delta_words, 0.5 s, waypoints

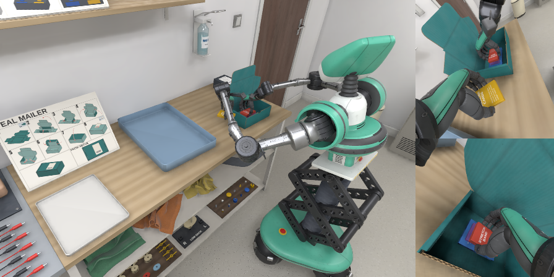R 275 812 1350, 0 100 1, -67 -1 75, 50, tips 15 12 125, 21 77 126, 4 77 125, -12 73 120, -27 74 109. L 148 741 1196, 1 100 -1, -35 -1 -94, 54, tips 15 -11 124, 21 -79 125, 4 -80 125, -13 -80 121, -27 -76 109. Base. Camera 1643, 3 61 79, 100 -5 0

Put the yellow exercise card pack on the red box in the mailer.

R right 1 down 5 tipaway 0 open 9t500494500i500507500m500506500r500506501l500506500 L away 1 tipaway 0 close 14t500486499i500507499m500504499r500503501l500500500 B500500500
